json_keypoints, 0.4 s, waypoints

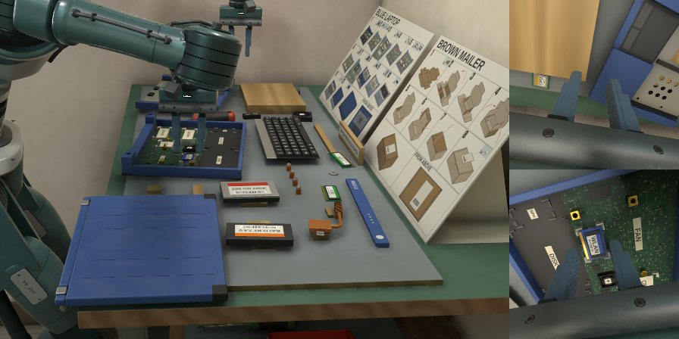R 345 -99 54, 0 0 -100, -94 35 0, 36. L 597 374 135, 0 0 -100, -97 26 0, 30. Base. Camera 58 -1324 506, 31 88 -37, 95 -32 3
{"right": {"points": [345.2, -99.1, 174.1, 371.4, -108.8, 54.1, 319.1, -89.5, 54.1]}, "left": {"points": [597.1, 374.0, 254.8, 572.9, 380.4, 134.8, 621.2, 367.5, 134.8]}, "base": [0.0, 0.0, 0.000]}

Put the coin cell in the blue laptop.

{"right": {"points": [404.0, -123.9, 213.7, 427.6, -133.7, 93.7, 380.0, -115.9, 93.7]}, "left": {"points": [596.7, 373.8, 254.5, 572.9, 380.4, 134.5, 621.2, 367.4, 134.6]}}
